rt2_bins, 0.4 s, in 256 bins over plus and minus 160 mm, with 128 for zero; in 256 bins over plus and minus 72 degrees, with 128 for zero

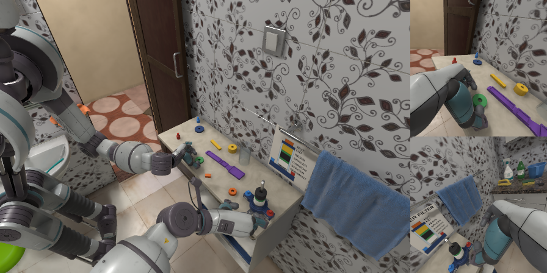R 658 -332 968, 55 53 -64, 69 -72 1, 29, tips 24 24 134, 24 92 136, 8 54 93. L 598 107 777, 71 0 -70, -1 -100 -1, 29, tips 24 -24 134, 25 -92 136, 9 -54 92. Base. Camera 454 -675 1616, 18 73 -66, 96 -26 -3

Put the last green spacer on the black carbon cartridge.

0 128 128 128 128 128 128 194 128 128 128 128 128 128 128 128 128 134 128 119 128 128 128 215 128 125 128 129 133 128 128 128 128 128 128 128
